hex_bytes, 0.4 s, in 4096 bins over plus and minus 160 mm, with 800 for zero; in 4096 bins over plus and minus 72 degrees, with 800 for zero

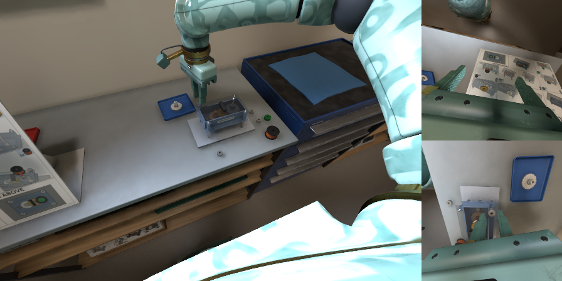R -35 330 397, 0 100 0, -59 0 81, 25. L -422 172 87, 1 100 0, -94 1 -35, 110. Base. Head -21 55. Camera 1277, 0 82 57, 100 0 0

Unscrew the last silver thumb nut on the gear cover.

7FD7FD91E800800800C67800800800800800800000800800800800800
